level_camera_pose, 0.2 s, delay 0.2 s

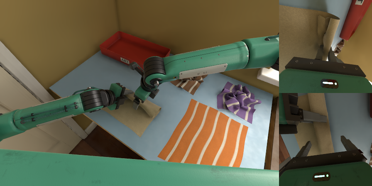R 15 514 342, -17 97 15, 58 -3 81, 105. L -49 543 384, 61 58 54, 35 -81 48, 17. Base. Head 4 54. Camera 573, 0 81 58, 100 0 0
R504629336483597515558497581105 L488636346561558554535419548017 B500500500 E500500

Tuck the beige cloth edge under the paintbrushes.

R504634336482597513558500582105 L488636346561558554535419548016
